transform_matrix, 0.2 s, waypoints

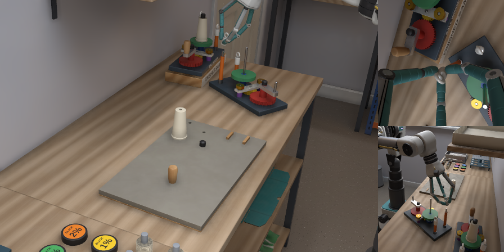R 669 -626 180, 41 2 -91, -91 8 -41, 13, tips 0 -11 199, 12 7 199, -11 7 199. Base. Camera 60 949 746, 37 -80 -47, -89 -44 6
matrix: -0.066 -0.910 0.410 0.669 -0.997 0.081 0.020 -0.626 -0.051 -0.408 -0.912 0.180; gripper: 0.013; thumb: 0.000 -0.011 0.199; index: 0.012 0.007 0.199; middle: -0.011 0.007 0.199
base: 0.000 0.000 0.000

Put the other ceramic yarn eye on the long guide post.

matrix: -0.067 -0.909 0.411 0.669 -0.997 0.081 0.018 -0.626 -0.050 -0.408 -0.911 0.180; gripper: 0.000; thumb: 0.000 -0.006 0.196; index: 0.000 0.003 0.195; middle: -0.001 0.003 0.195
